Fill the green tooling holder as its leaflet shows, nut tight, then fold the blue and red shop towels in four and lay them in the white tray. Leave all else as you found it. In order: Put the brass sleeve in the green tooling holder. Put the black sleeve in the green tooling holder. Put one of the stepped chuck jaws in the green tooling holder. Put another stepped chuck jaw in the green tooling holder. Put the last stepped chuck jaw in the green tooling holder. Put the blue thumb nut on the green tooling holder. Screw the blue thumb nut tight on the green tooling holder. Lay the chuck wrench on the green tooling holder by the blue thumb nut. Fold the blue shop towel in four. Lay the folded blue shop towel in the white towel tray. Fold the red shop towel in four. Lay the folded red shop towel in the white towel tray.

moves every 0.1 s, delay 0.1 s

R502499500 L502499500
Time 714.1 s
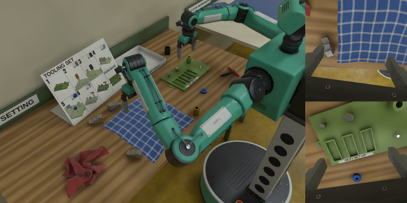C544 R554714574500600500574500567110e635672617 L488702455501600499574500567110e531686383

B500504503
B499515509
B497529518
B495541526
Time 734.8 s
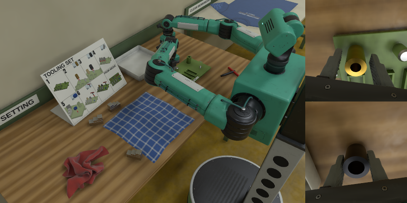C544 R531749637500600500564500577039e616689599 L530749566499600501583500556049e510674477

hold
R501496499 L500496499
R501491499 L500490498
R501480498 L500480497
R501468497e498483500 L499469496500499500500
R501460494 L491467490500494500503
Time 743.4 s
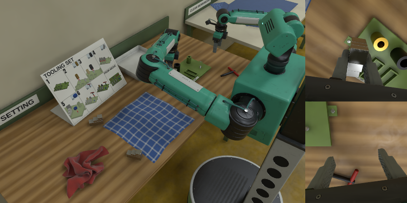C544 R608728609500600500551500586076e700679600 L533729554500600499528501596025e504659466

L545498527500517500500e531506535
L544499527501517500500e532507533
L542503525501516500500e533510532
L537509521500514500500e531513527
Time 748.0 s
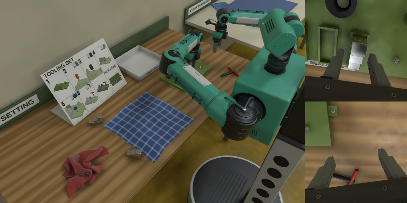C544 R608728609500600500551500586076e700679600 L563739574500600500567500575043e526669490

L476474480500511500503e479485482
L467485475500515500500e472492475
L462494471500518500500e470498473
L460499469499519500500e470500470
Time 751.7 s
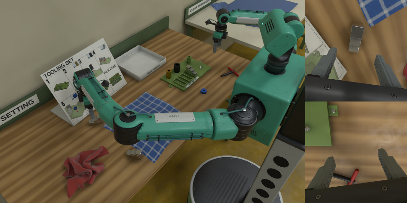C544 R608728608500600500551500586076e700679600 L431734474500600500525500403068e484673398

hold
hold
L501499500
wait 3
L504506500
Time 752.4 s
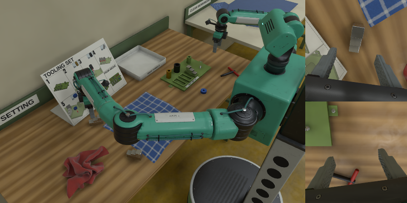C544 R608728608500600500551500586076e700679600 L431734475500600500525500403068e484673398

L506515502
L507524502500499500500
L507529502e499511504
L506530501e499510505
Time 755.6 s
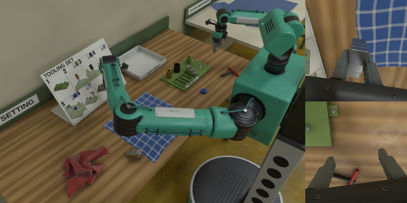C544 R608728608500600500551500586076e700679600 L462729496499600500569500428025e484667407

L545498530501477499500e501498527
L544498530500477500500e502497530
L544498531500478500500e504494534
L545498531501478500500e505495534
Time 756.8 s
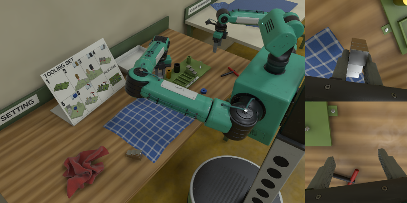C544 R608728609500600500551500586076e700679600 L521729539500600499597500525025e495662453

L544498530501477500500e524498540
L544497530501477500500e526499539
L544499529500478499500e528501538
L541504527500479499500e529504537
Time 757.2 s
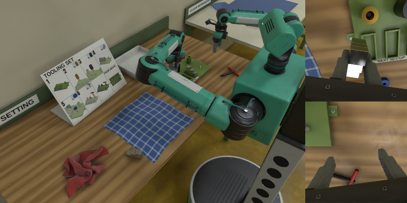C544 R608728609500600500551500586076e700680600 L540729553500600499582500557025e507661470

L536509524501481500500e527506532
L525519516501487500500e519513523
L513527508501493500500e510517513
L504525502e505516508
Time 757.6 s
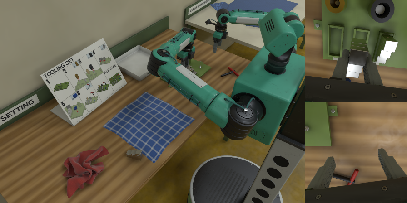C544 R608728609500600500551500586076e700679600 L553735563500600499567501574025e514664479

L501516499e502512504
L500507498500500500500e502506503
hold
hold
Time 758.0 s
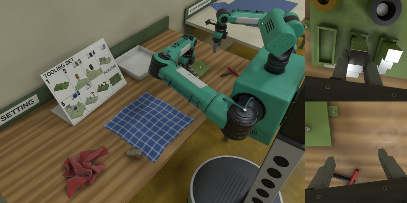C544 R607728609500600500551500586076e700679600 L554744563500600499565500576025e515668481

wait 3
L500497498
hold
L500497498
hold
hold
L500499499
L500501499
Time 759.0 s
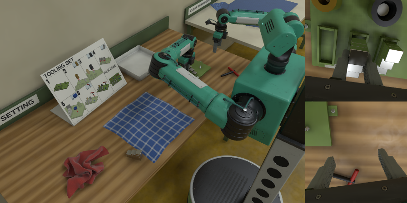C544 R608728609500600500551500586076e700679600 L554743563500600499565500576025e515668481

L501503499
L501504499
L500504498
L500504498
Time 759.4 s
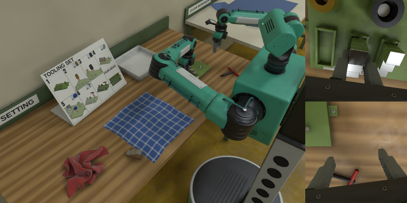C544 R608728609500600500551500586076e700679600 L554746563500600499565500576025e515670481

L500505498
L501505498
L501503499
L500500499
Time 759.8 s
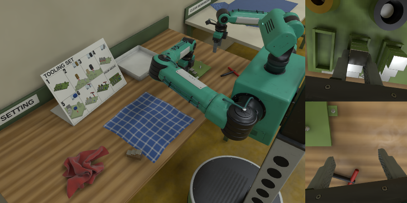C544 R608728609500600500551500586076e700679600 L554749563501600499565500576025e515672481

hold
hold
L500501498501500501518
hold
hold
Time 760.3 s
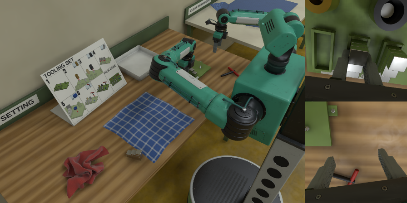C544 R608728609500600500551500586076e700679600 L554749563501600499565500576026e515672481

hold
hold
hold
R497500490500495500500 L500493499
R494501480500489500500 L500485499
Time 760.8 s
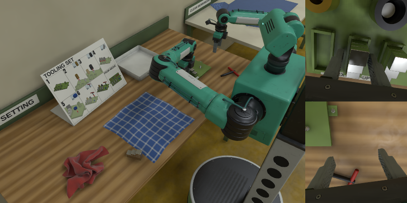C544 R607728608500600500550500587076e699680600 L554749563500600500565500576043e515672481

R489503469500482500500 L499474497500501500500e500486498
R485505459500477500500 L498466494500503500500e498480495
R484506454500474500500 L493466484500509500500
R484507453500473500500 L486473471500515500503
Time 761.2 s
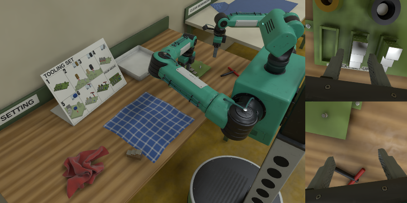C544 R602730594500600500522500598076e693680603 L554738562500600500568500573043e513664477

R483507453500474500500 L480484461500521499500
R483506453499474500500 L476494454499525500500e470496461
R484506453499473500500 L474499451499527500500e471498458
R484506453500473500500e460503508 L474500451499528500504e473500456
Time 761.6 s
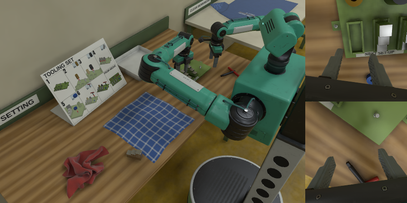C544 R595733576500600500486500599076e683682606 L546732547500600500586500551046e503661465

R484506453500474500500e456503507 L475501451499527500500e475503455
R484506453500474500500e453505505 L475501451500527500500e477503452
R484507453499474500500e451507502 L474501450500527500500e480504450
R484506456499475500500e451507499 L474500451499527501504e483504449
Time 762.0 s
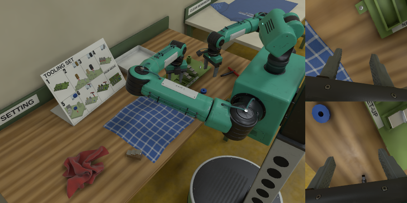C544 R587737553500600500443500582076e658684608 L533732523500600501600500506050e489661438

R488504466500481501500 L475500451499527501500e487503450
R493503477500487501500 L475500451499527501500
R497501488500493500500 L475500451499527500500
L475500452499527500503
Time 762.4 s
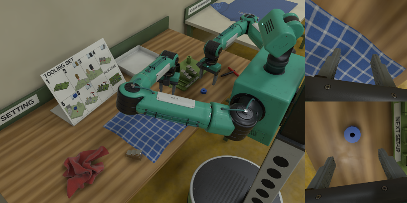C544 R583739540500600500424500565076e645686607 L522733501500600500594500465054e485663414

L475500452499527500500e500504446
R501499500 L475500452499527501500
L476500452500527501500
L476501451500527500504
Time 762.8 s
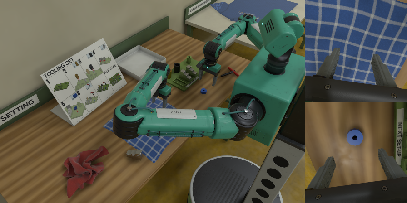C544 R582739539500600500423500564076e645686607 L511733480500600500571500430057e486666388

L475500452499527500500
L475500452499527501500e518505449
L475500452499527501500
L476499452499527500504
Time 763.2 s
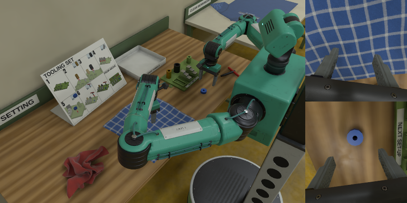C544 R582739539500600500424500564076e645687607 L500733459500600501537501407061e495670363

L475499452499527500500
L475500452499528501500
L476500453500527501500e527507464
L478500455500525500500
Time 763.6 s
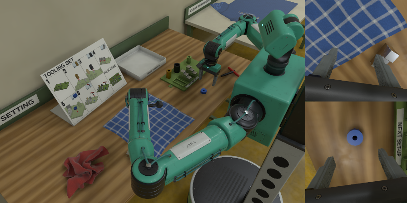C544 R582739539500600500424500564076e645686607 L490733440500600500501500400065e504674348

L483500465499520500500
L489500477499514501503
L495499490499507501500
hold
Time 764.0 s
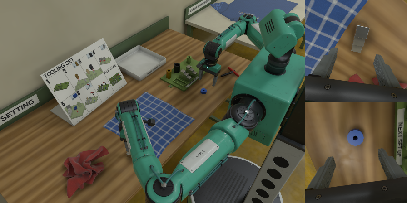C544 R582739539500600500424500564076e645686607 L481734424500600500469500405068e514677337

L501498500500500500500
hold
L501499500
hold
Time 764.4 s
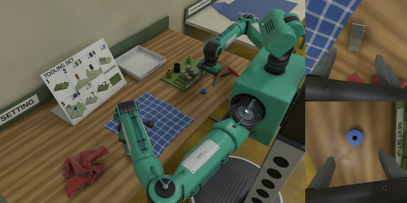C544 R582739539500600500424500564076e645686607 L481734424500600500469500405068e514677337

hold
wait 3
R502500501 L503499502
hold
hold
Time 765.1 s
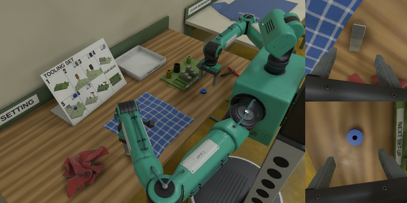C544 R582739540500600500424500565076e645686607 L482734425500600500469500405068e513677337

hold
R498505497 L504505499
R494511493 L508513498
R492518491 L510522497
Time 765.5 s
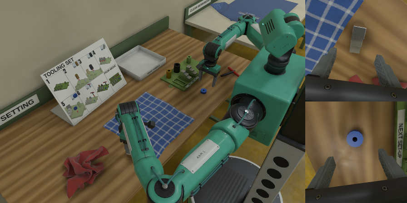C544 R582741539500600500424500564076e644687607 L483736424500600500469500405068e514677337

R493525491 L510529497
R496526493 L507529498
R499522497 L504524499
R501515500 L502516500
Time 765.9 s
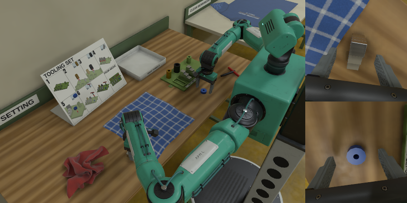C544 R578753536500600500424500564076e639694605 L486749423500600500469500405068e514679336

R501509500 L502508500
L501503500
hold
hold
